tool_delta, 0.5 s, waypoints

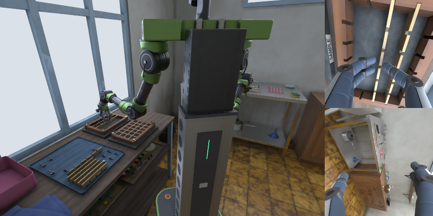R 726 414 1352, 60 28 75, 18 -96 21, 126, tips 0 -75 146, 12 74 147, -12 74 147. L -479 647 1241, 8 100 -2, -91 8 40, 13, tips 0 16 145, 12 -14 147, -12 -15 146. Base. Camera 721, 0 40 92, 100 1 0

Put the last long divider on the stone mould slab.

R500500500i500500500m500500500 L554469476487481392499t500499500i500500500m500500500 B500500500
